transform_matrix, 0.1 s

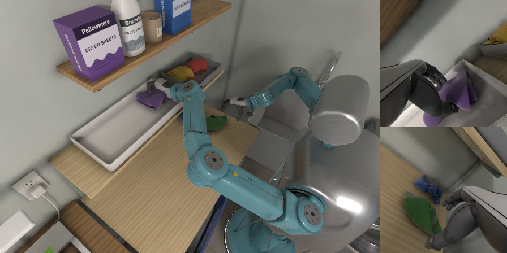R 475 -205 1001, 14 0 -99, 98 -17 14, 79, tips 15 0 125, 21 94 126, 4 94 126. L 717 94 1206, 49 -1 -87, -87 0 -49, 53, tips 15 -14 125, 21 -83 126, 4 -82 126. Base. Camera 229 590 1787, 36 -56 -75, -82 -57 3
right matrix: 0.166 0.976 0.142 0.475 0.986 -0.168 0.005 -0.205 0.028 0.139 -0.990 1.001; gripper: 0.079; thumb: 0.015 0.000 0.125; index: 0.021 0.094 0.126; middle: 0.004 0.094 0.126
left matrix: -0.001 -0.869 0.495 0.717 -1.000 -0.002 -0.006 0.094 0.006 -0.495 -0.869 1.206; gripper: 0.053; thumb: 0.015 -0.014 0.125; index: 0.021 -0.083 0.126; middle: 0.004 -0.082 0.126
base: 0.000 0.000 0.000

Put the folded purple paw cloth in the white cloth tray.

right gripper: 0.080; thumb: 0.016 -0.001 0.124
left matrix: -0.002 -0.877 0.480 0.715 -1.000 0.001 -0.002 0.093 0.001 -0.480 -0.877 1.207; gripper: 0.075; thumb: 0.016 0.000 0.124; index: 0.021 -0.091 0.125; middle: 0.004 -0.090 0.125
